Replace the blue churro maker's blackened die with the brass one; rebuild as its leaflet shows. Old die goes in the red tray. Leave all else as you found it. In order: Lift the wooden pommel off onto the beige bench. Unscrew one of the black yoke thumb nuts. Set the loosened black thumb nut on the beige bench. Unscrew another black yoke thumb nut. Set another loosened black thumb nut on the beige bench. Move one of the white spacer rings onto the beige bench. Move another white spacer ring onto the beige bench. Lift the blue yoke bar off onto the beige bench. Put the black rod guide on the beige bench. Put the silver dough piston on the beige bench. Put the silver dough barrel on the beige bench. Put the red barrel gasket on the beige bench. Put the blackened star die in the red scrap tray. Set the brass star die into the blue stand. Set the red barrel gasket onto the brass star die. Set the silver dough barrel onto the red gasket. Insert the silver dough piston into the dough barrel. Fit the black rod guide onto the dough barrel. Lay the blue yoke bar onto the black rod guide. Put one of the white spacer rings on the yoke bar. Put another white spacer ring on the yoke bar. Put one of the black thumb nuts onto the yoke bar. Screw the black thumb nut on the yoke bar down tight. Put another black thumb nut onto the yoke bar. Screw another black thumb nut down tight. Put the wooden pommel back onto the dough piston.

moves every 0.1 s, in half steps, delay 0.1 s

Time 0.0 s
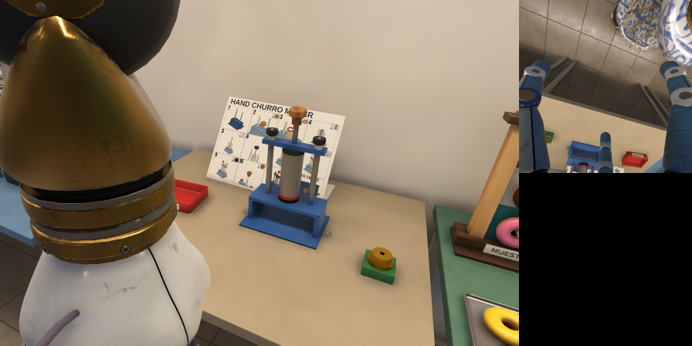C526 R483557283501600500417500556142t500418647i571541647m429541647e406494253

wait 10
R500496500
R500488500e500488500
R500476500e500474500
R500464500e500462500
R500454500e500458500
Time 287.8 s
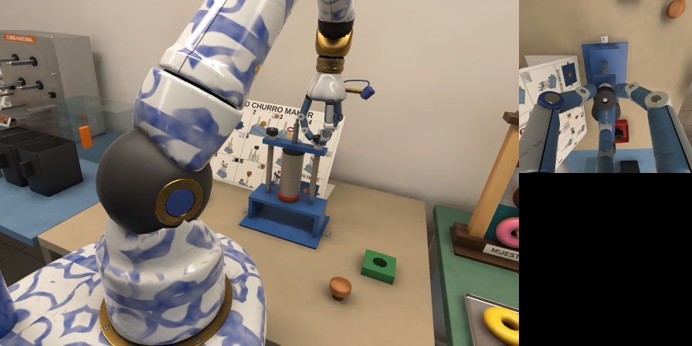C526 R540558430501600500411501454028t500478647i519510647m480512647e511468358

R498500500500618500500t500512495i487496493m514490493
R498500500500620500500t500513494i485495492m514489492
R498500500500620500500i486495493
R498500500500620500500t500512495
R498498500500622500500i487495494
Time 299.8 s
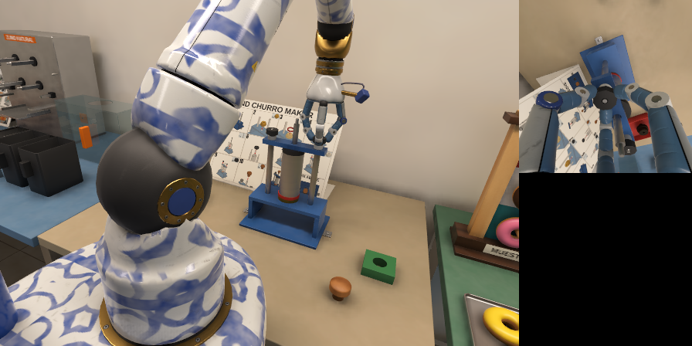C526 R540559430500600500401500486025t500479646i518510646m482511646e510468359

R498498498500620500500
R498498498500620500500i488493494m513491493
R498498498498622500500
R498498498498622500500
R498498500500620500500
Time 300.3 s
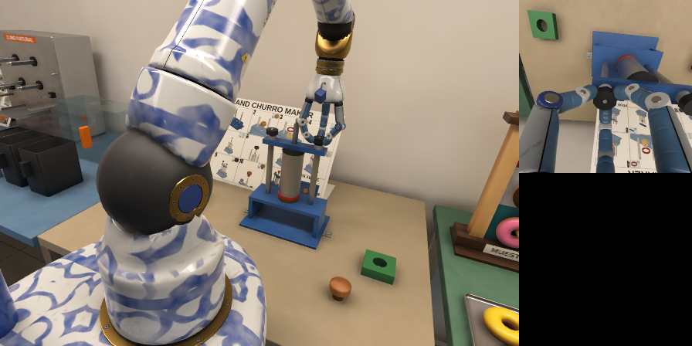C526 R540559430500600500445500583025t500479646i517511646m482511646e505467362

R498498500500620500500
R498498500498620500500
R498498500498620500500
R498498500500620500500
R498498500500622500500
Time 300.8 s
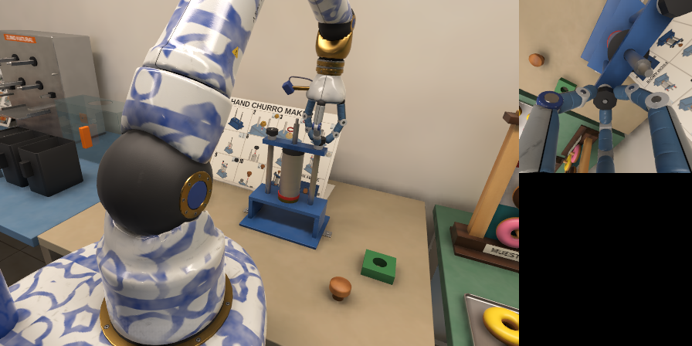C526 R540559431499600500551501586025t500479646i517511646m482511646e500467366

R498498500500622500500
R498498500500620500500m512490493
R498498500500620500500
R498498500500620500500
R498498500500620500500
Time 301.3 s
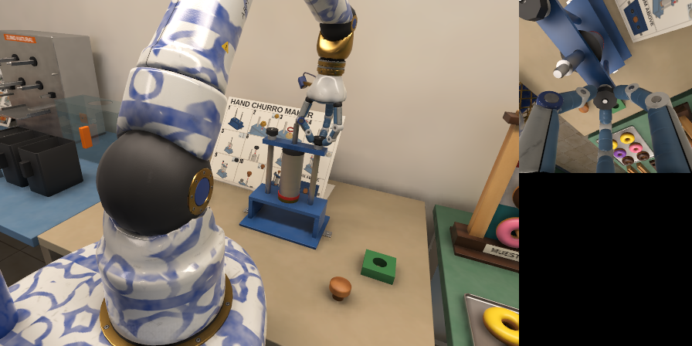C526 R540559431499600501600501492025t500479646i517511646m482511646e495468369

R500498500500620500500
R500498500500622500500
R500498500500622500500
R500498500498618500500t500506497i492495496m508493496
R500498500498608500500t500501499i498499499m502498499
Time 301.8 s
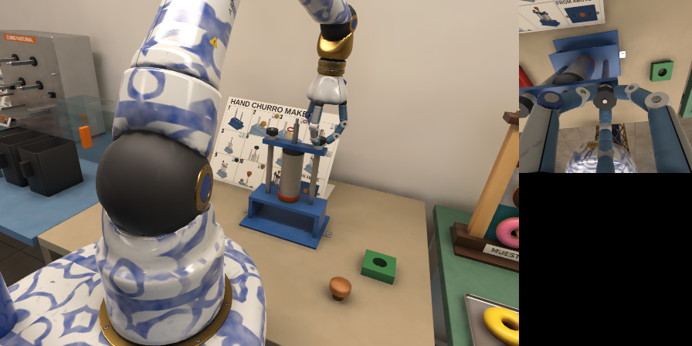C526 R540559430500600501536502407025t500479646i517510646m482510646e489469372

R500498500500576500500t500499500i501500500m499500500
R500498500500502500500t500499500i501501500m499501500
R500500502500432500500t500498500i502501500m499500500
R500500502500394500500t500498500i502501500m498501500
R498498500502382500500t500498500i502501500
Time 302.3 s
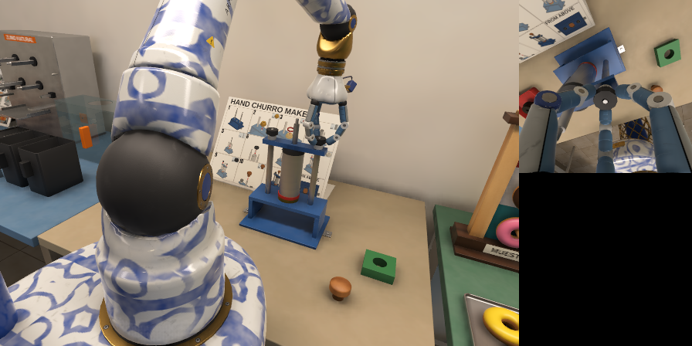C526 R540559431500600501527501404030t500477646i519512646m480512647e488469373

R498498500502380500500
R500500500500380500500t500499500m499501500
R500500500500380500500t500499500i502500500
R498500500502380500500t500499500m499501500
R498500500502380500500
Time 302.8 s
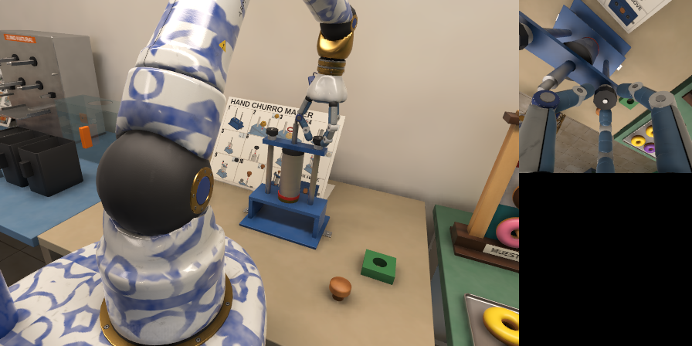C526 R540559431499600501598501482034t500475646i522513646m478513647e493468370

R500500500500380500500t500499500
R500500500500380500500
R498500500500380500500
R498498498500380500500
R500500498500380500500
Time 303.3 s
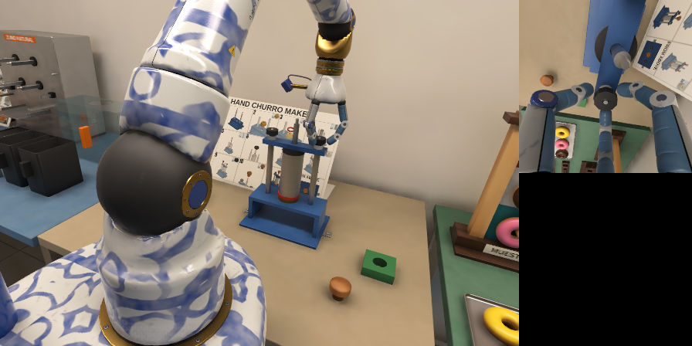C526 R540559431499600500559500581036t500474646i523513646m477513647e498467366

R500500498500380502500
R500500500500380502500
R500500500502380500500
R498500500502378500500i503500501
R500498498500378500500i501500500
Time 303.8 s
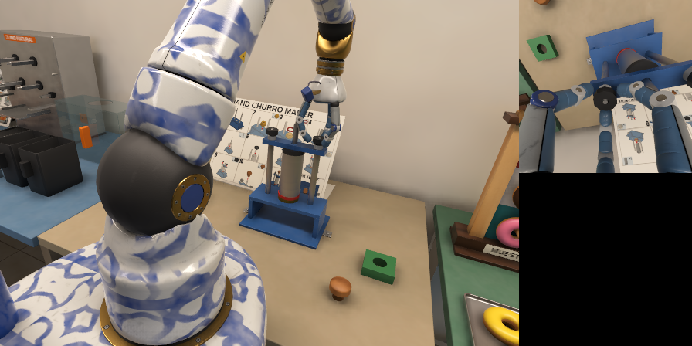C526 R540559430500600500453500588036t500474646i522513646m477514647e503467363

R502500498500380500500
R500500500500380500500
R500500500500380500500
R500500500500380500500
R502500500500382500500t500503500i497498500m504497499
